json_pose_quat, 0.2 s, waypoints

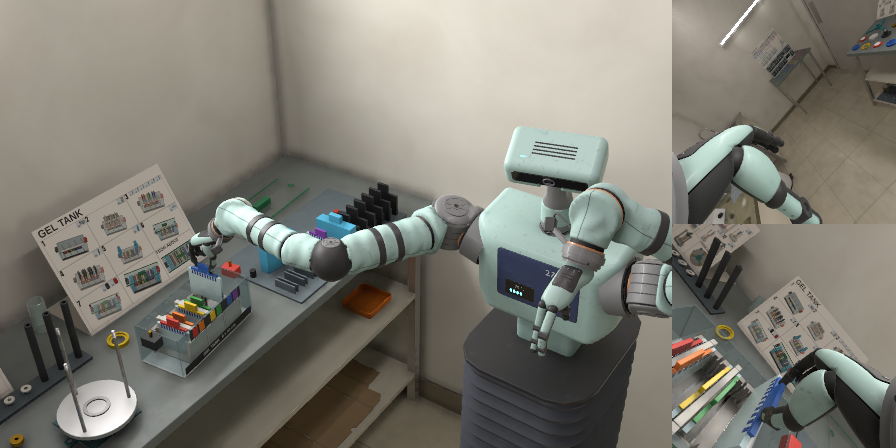R 368 -750 1045, 1 -8 -100, 15 -99 8, 20, tips 14 16 105, 13 60 105, 6 38 52. L 454 188 1352, 0 0 -100, -100 0 0, 81, tips 13 10 103, 18 -89 104, 3 -90 105. Base. Camera 1420 576 2203, -64 -55 -54, -62 78 -4
{"right": {"position": [0.368, -0.750, 1.045], "rotation": [0.038, 0.996, 0.077, 0.003], "gripper": 0.020, "thumb": [0.014, 0.016, 0.105], "index": [0.013, 0.060, 0.105], "middle": [0.006, 0.038, 0.052]}, "left": {"position": [0.454, 0.188, 1.352], "rotation": [0.001, -0.707, 0.707, 0.000], "gripper": 0.081, "thumb": [0.013, 0.010, 0.103], "index": [0.018, -0.089, 0.104], "middle": [0.003, -0.090, 0.105]}, "base": [0.000, 0.000, 0.000]}

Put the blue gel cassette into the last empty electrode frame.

{"right": {"position": [0.368, -0.750, 1.044], "gripper": 0.005, "thumb": [0.014, 0.028, 0.103], "index": [0.014, 0.050, 0.103], "middle": [0.006, 0.037, 0.053]}}
